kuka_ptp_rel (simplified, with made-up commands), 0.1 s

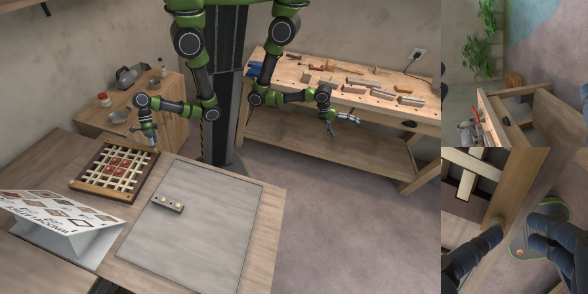R joints 94 -20 135 42 -111 107, 129 -450 76, -3 3 -100, -100 5 3, 23, tips 0 -20 145, 12 20 147, -12 20 146. L joints 43 -14 132 0 -92 0, 401 522 148, 66 62 -42, -30 -28 -91, 126, tips 0 75 145, 12 -74 147, -12 -74 147. Torso joints 662. Base. Camera 915 -400 882, -61 25 -75, 34 94 4

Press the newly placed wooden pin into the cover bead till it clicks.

R: GRIP(25.6)
